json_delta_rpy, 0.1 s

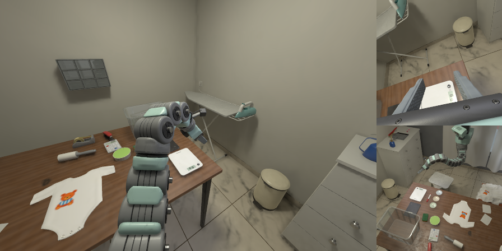R 717 -384 1071, 22 -63 -75, -96 0 -28, 63. Base. Head -32 29. Camera 297 -48 1432, 74 -46 -49, -53 -85 0

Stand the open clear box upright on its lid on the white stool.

{"base": {"forward": 32.3, "left": 5.2, "turn_left": 0.0}}
